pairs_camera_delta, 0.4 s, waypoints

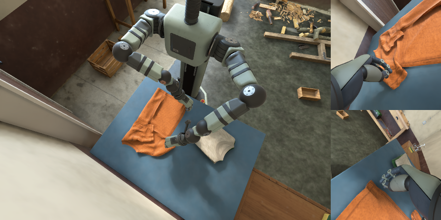R 132 -26 955, 3 37 93, 85 47 -22, 0, tips 12 47 101, 20 44 103, 3 40 100, -10 49 102. L 31 183 879, 1 37 93, 99 -11 3, 0, tips 13 -47 100, 20 -43 101, 3 -40 100, -10 -49 102. Base. Camera 1748, -5 -37 -93

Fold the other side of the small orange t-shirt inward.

R: position x=-1 y=-1 z=+0 rotation rx=-0.1 ry=+0.2 rz=-0.1 grip=+38 thumb thumb_x=-3 thumb_y=-34 thumb_z=+5 index index_x=+2 index_y=+22 index_z=+3 middle middle_x=-3 middle_y=+25 middle_z=+5 ring ring_x=+0 ring_y=+12 ring_z=+0 | L: position x=-1 y=+0 z=+0 rotation rx=+0.2 ry=+0.6 rz=-0.3 grip=+39 thumb thumb_x=-2 thumb_y=+35 thumb_z=+5 index index_x=+1 index_y=-24 index_z=+4 middle middle_x=-2 middle_y=-25 middle_z=+5 ring ring_x=+0 ring_y=-16 ring_z=+0 | base forward=+0 left=+0 turn_left=+0.0
